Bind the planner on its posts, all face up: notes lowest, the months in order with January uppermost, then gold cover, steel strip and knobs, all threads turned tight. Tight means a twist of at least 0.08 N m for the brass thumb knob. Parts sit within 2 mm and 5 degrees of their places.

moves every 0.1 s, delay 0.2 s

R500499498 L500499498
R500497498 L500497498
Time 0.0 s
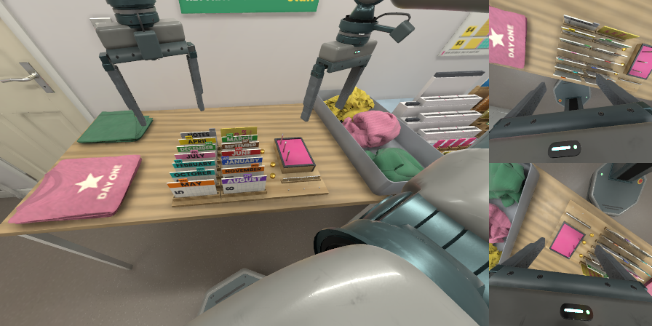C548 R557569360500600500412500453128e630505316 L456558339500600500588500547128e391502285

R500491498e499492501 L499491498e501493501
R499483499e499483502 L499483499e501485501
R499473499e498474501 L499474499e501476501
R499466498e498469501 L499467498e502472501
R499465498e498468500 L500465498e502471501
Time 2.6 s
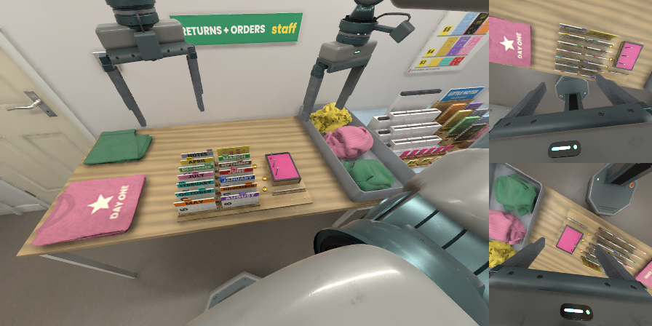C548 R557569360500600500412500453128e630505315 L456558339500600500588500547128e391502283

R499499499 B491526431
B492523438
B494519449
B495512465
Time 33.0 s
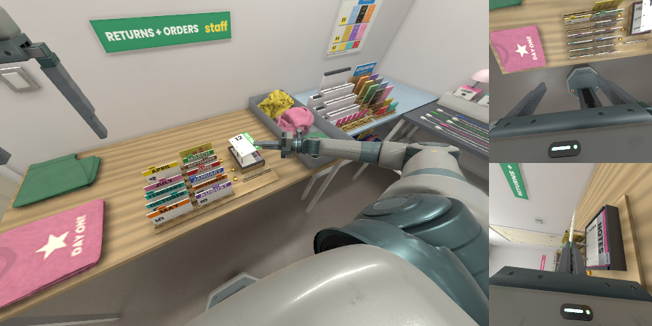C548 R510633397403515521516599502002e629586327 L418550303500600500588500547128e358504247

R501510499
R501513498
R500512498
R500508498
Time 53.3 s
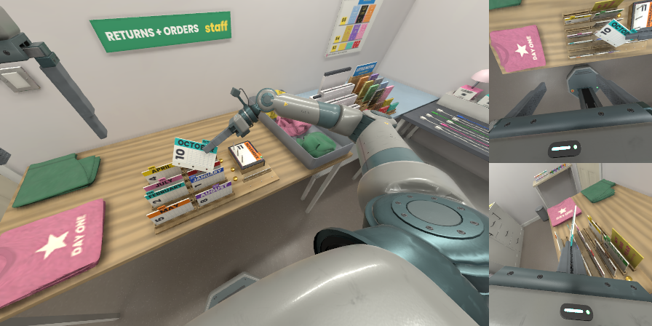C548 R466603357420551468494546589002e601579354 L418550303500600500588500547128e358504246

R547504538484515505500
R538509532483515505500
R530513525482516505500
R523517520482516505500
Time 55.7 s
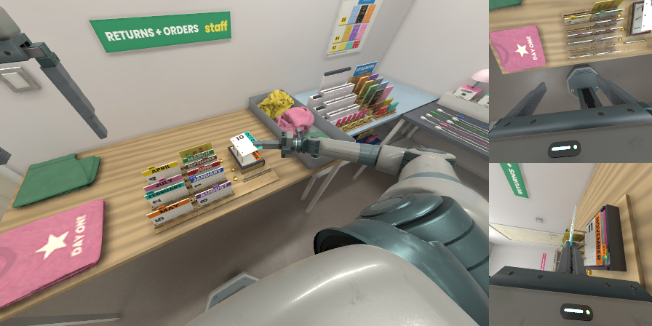C548 R510633397403515518516599502002e629591326 L418550303500600500588500547128e358504247

hold
hold
R499498498
hold
hold
R499499499
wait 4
R500500498
R500505498e497502502
R500510498
R499513499
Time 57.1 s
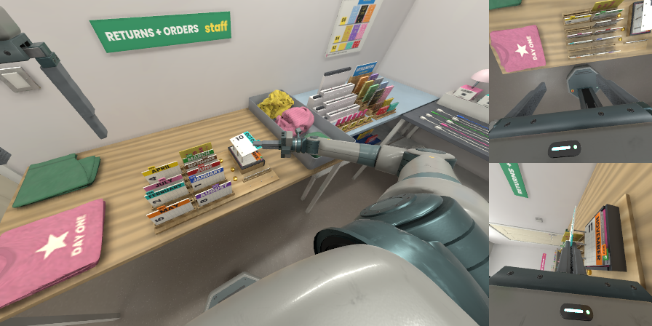C548 R510633397403515518516599503002e628591326 L418550303500600500588500547128e358504247

R499513499
R500509499
R500504498
hold
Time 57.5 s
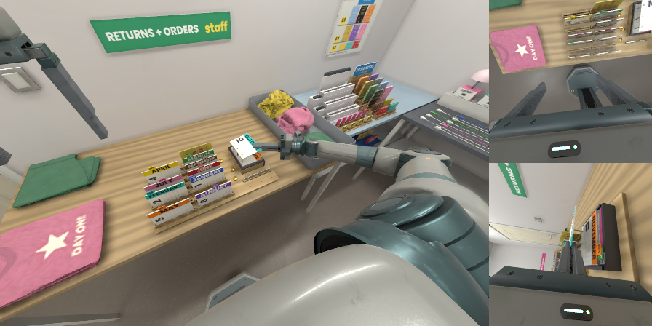C548 R510637397403515518516599503002e627593326 L418550303500600500588500547128e358504247

hold
hold
R499505499500500499500
R499511499501500498500
R499517499502500497500
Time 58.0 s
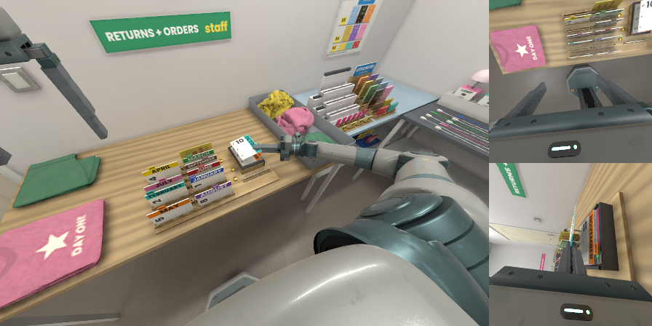C548 R510639396403515519516599503002e627594326 L418550303500600500588500547128e358504247

R499518498502500497510
R499513498
hold
R500501499
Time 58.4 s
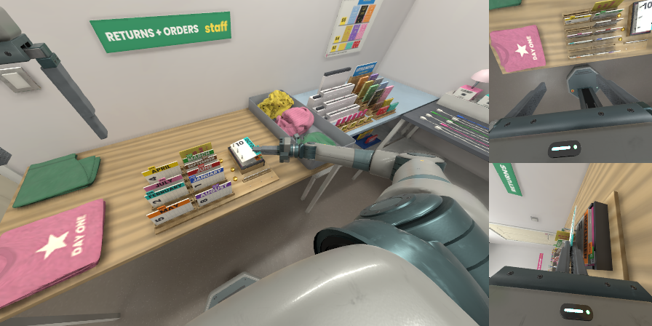C548 R510643397403517519519598504012e626596326 L418550303500600500588500547128e358504247

R501499498
R504498493
R509497486
R516496475
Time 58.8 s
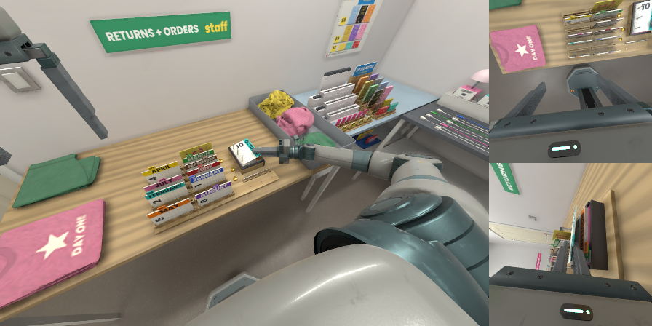C548 R510645396403518519519598504012e626597326 L418550303500600500588500547128e358504247

R521494467501499499503
R520490466503497499500
R514485469506494498504
R505478477511490497500
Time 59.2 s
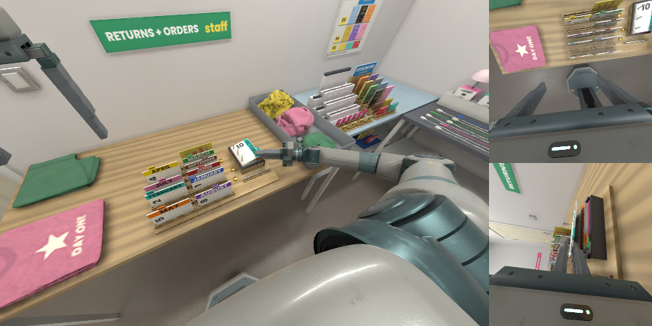C548 R514645390404519519520598504015e630593322 L418550303500600500588500547128e358504247

R497473484515486496504
R493469488518484495500
R490469490518483495500
R487471491518483494500
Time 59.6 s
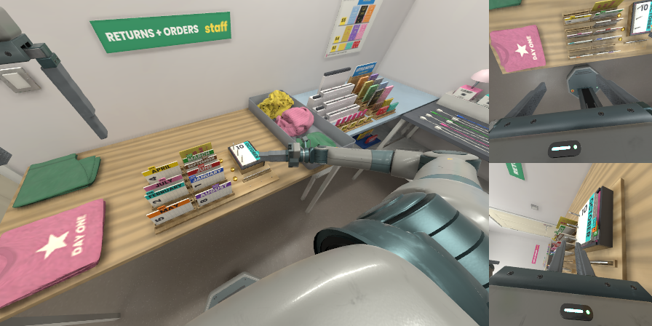C548 R517639383403520512522596516023e635586320 L418550303500600500588500547128e358504247

R481475492518482494500
R473481494519482494500
R465486496519482495503
R460490497519483495500
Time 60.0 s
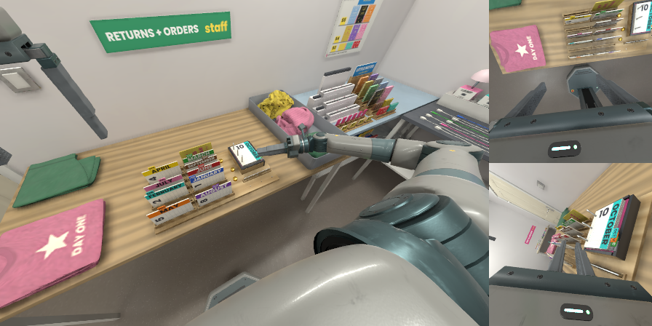C548 R513630380403525498522589539023e633582324 L418550303500600500588500547128e358504247

R458491498519483495500
R459492498519483494500
R459492498519483494500
R459492498518483494500
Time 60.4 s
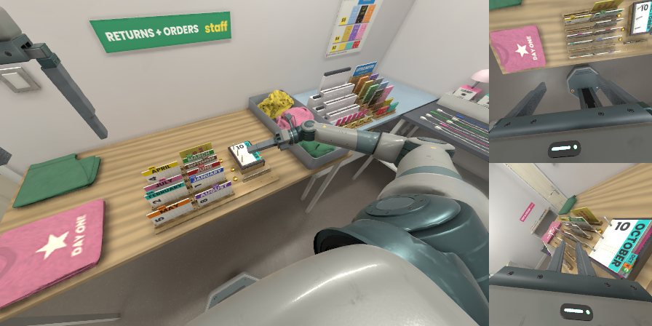C548 R501626379406532485517578560026e625586332 L418550303500600500588500547128e358504247

R459492499519483494500
R461494499519483494500
R463495499519483494500
R468498498519483495500
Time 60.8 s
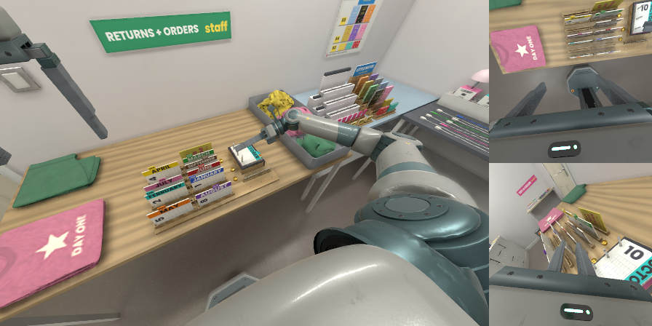C548 R488624379412541475508563578026e613589342 L418550303500600500588500547128e358504247

R472501499519484495500
R476504499519484495500
R478504500519483494500e464493521
R479505500518483494500
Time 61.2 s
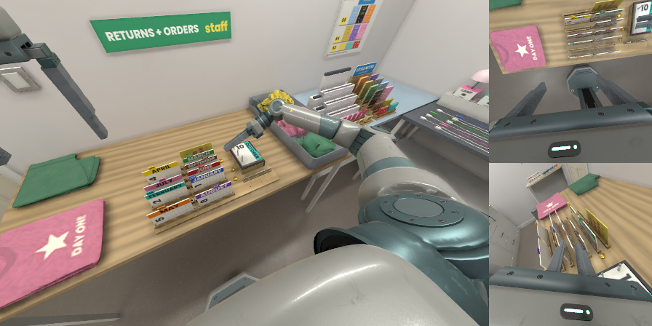C548 R478624379420552469495545589026e601590350 L418550303500600500588500547128e358504247

R478505500518483494500
R478506500518483494500
R479506500519483494500
R479506500519483494500
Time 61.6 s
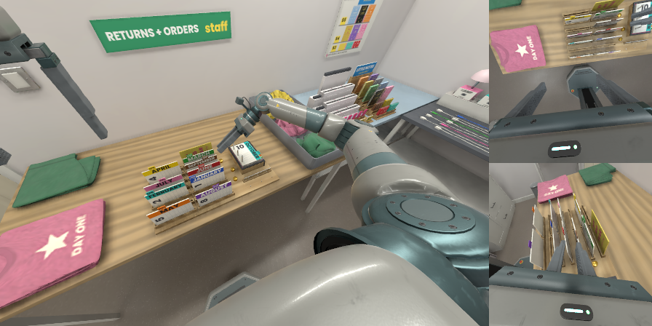C548 R471625379430563467480527594026e590588356 L418550303500600500588500547128e358504247

R480507500518484495500
R479515499515487496500
R481525497511490497500
R485535496507494498500
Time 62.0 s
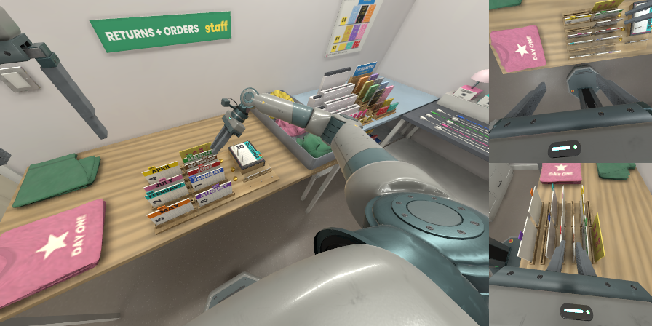C548 R464628379440574469463509592026e579585361 L418550303500600500588500547128e358504246

R490539496
R496533497
R499523497
hold
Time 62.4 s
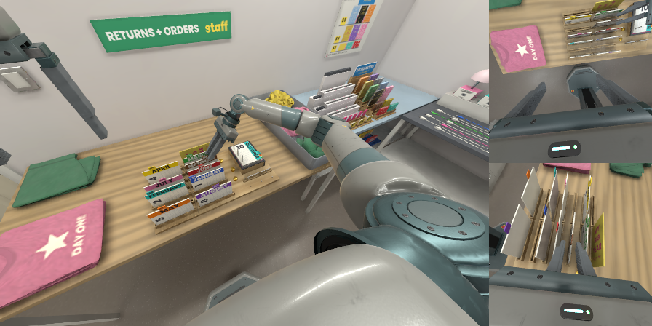C548 R458637379445579471455501589026e572588361 L418550303500600500588500547128e359504246

R500504499
hold
R500500499500500500474
hold
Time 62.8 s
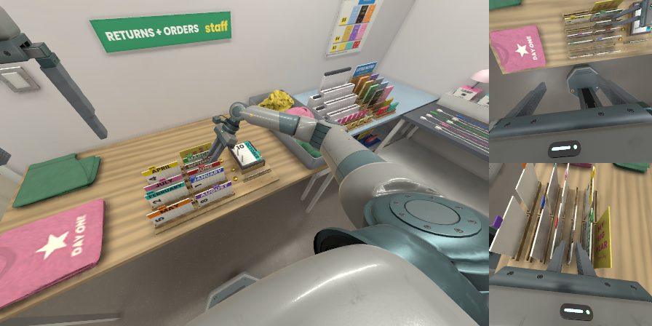C548 R458643378445579471455501589026e571591360 L418550303500600500588500547128e358504246

hold
R501499498
hold
hold
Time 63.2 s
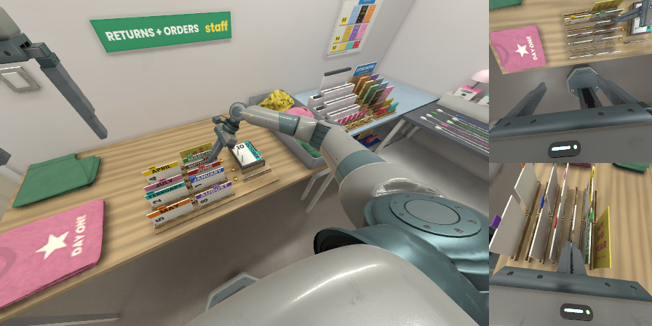C548 R458643379445579472454500589002e571591360 L418550303500600500588500547128e359504246

R501492498
R501483498
R501464498
R501448497
R501436497498502500500
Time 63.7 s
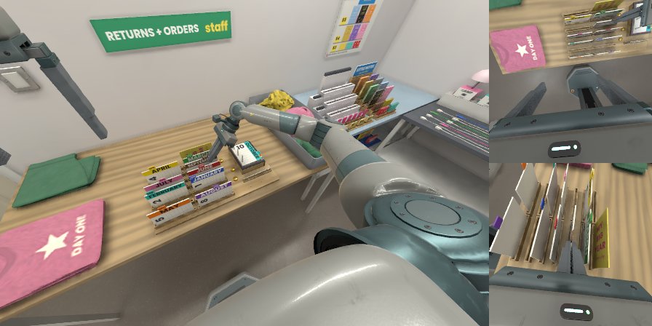C548 R458641379445579472455500589002e572591360 L418550302500600500588500547128e359504246

R501433498496504501500
R501436499491507503500
R502441499487511504500
R505449500484514505500
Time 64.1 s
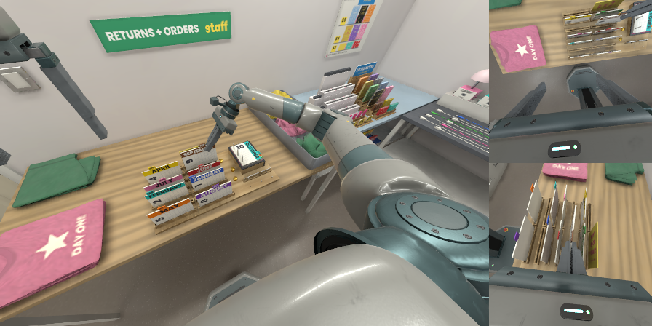C548 R458622379444578471457502590002e572583363 L418550303500600500588500547128e358504246

R509456501482516506500
R519469503481516506500
R529481506481516506500e537502488
R538492508481516506500
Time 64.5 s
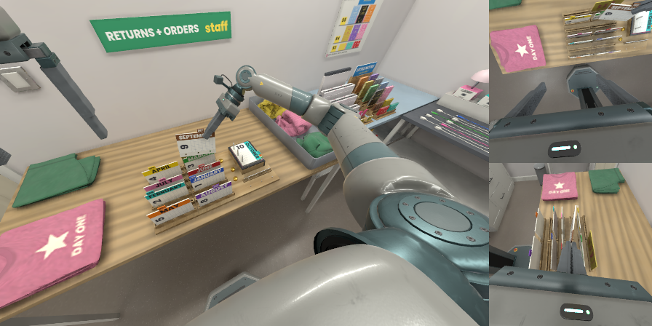C548 R461605379434568467473519594002e578578363 L418550303500600500588500547128e359504246

R542497510481517506500
R544500510481517506500
R544500511482516506500
R544501511482516505500
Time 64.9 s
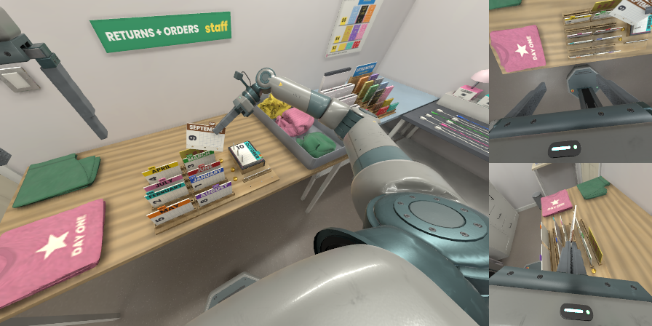C548 R471603382425558467486535593002e589580359 L418550303500600500588500547128e358504246

R544501511482516505500
R542502510481517505500
R539503510481517506500
R532508509482517506500
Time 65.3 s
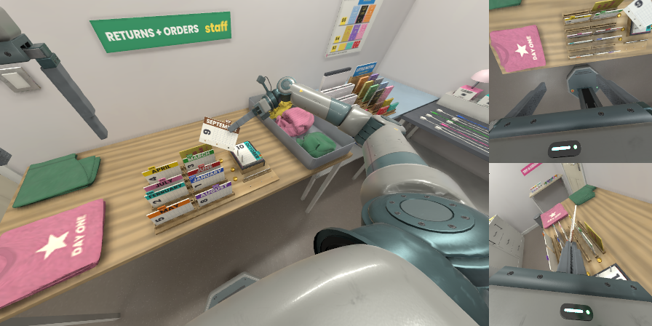C548 R485604386417547471500553585002e604581351 L418550303500600500588500547128e358504246

R524512507482516506500
R517517506482516506500
R514518505481516506500
R513519505481517505500
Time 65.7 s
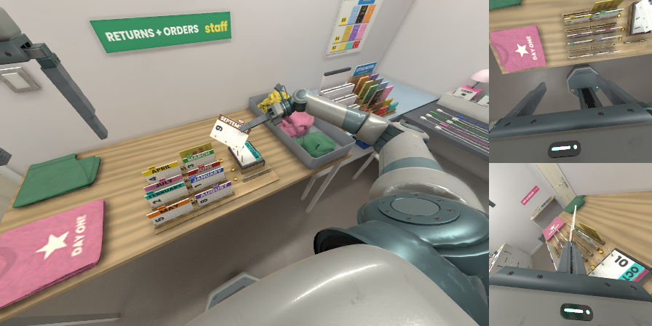C548 R495607389409536479511570571002e615582343 L418550303500600500588500547128e358504247

R513519505481517505500
R514519505482517505500
R514519506482516506500
R514520506482516506500
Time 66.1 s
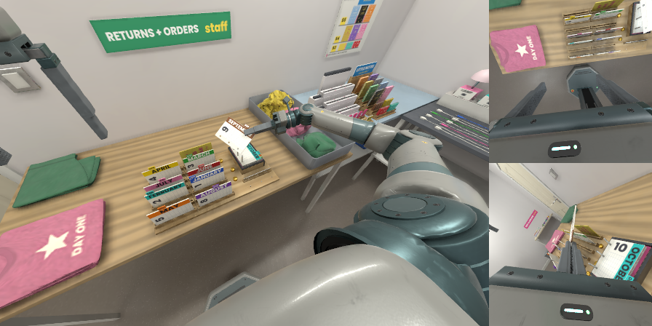C548 R500613391404527489518584551002e621584337 L418550303500600500588500547128e358504247

R514520506482516506500
R514520506482517506500
R514520505482517505500
R514520505482516505500
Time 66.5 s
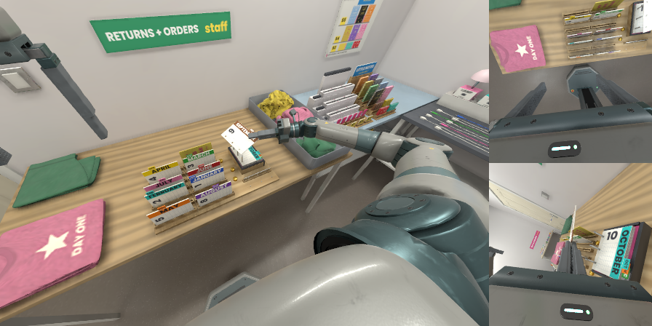C548 R504620394402519502519593530002e626586331 L418550303500600500588500547128e358504247

R513521505484514505500
R509521504488511504500
R505521502493507502500
R502517500
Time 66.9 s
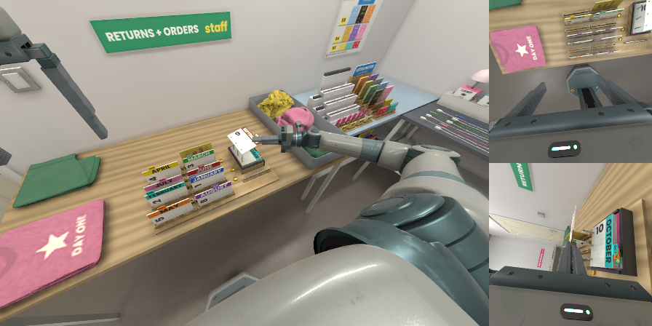C548 R509627396403516516517598508002e629588326 L418550303500600500588500547128e358504247

R501514499
hold
R500503499500500500500
hold
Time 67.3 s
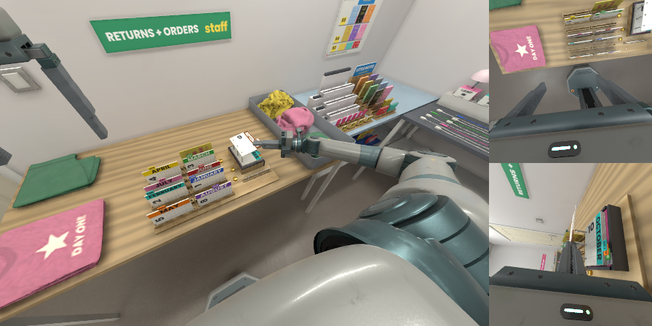C548 R510633396403515520516599503002e629593324 L418550303500600500588500547128e358504247

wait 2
R500499498
R500500498
R500501498
R500504499499500500500
R500507499
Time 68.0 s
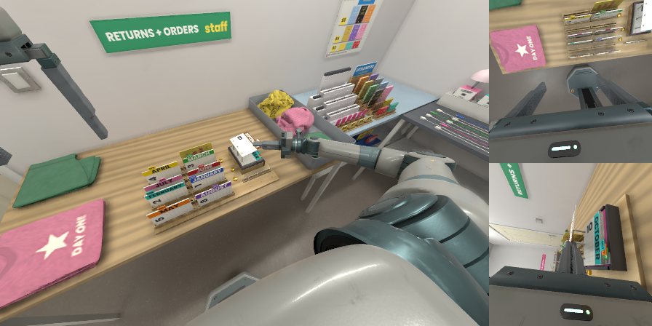C548 R510633396403515519516599503002e629593324 L418550303500600500588500547128e358504247

R500511499
R499511498
R499511498
hold
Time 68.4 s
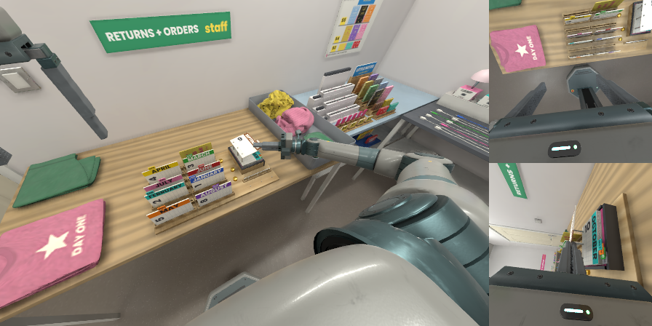C548 R510636397403516519516599502002e628594324 L418550303500600500588500547128e358504247

hold
hold
hold
R500504499501500499500
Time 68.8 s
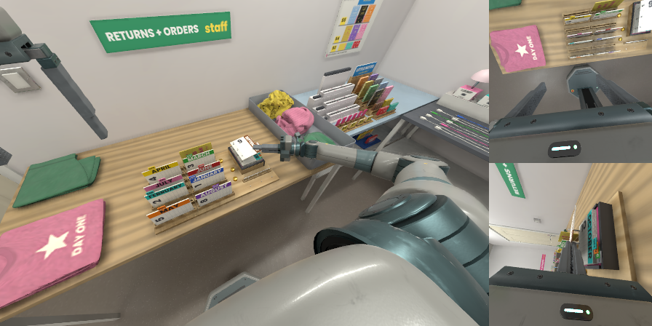C548 R510639396403516519516599502002e627596324 L418550303500600500588500547128e358504247

R500510499
R500515499502500498500
R499516498501500498510e494506504
R499512498
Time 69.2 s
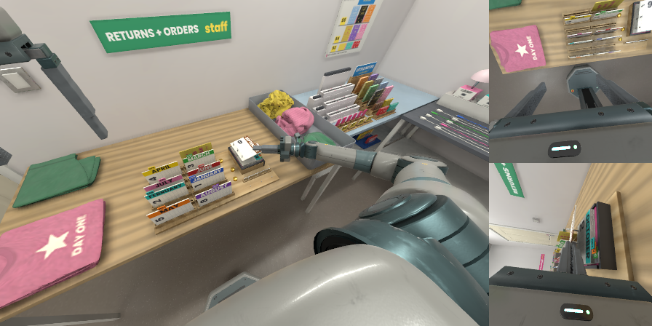C548 R510641396403516519517598503002e627598324 L418550303500600500588500547128e358504247

hold
hold
R501499498
R504498493
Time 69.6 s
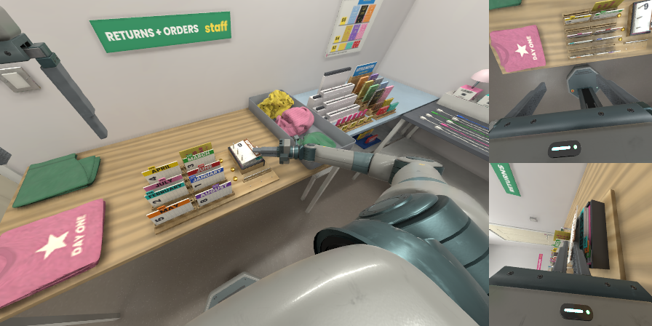C548 R510645396403518519519598503012e626598324 L418550303500600500588500547128e358504247

R509497486
R516496475
R521494467501499500503
R520490466504497499500
